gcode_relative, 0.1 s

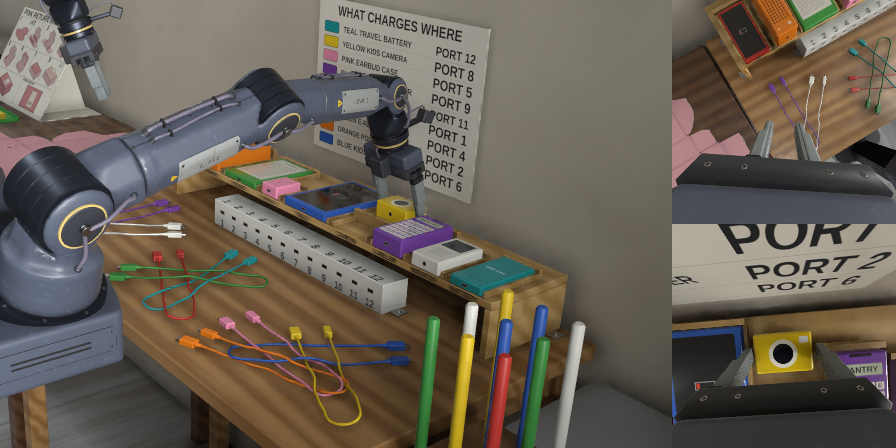R 761 -137 137, 31 0 -95, -1 -100 0, 90. L 450 438 261, 28 -20 -94, -58 -81 0, 30. Base. Camera -403 -1260 696, 62 70 -35, 76 -65 5

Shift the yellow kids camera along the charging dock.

T1 G91 G1 X0.3 Y-0.1 Z-0.8
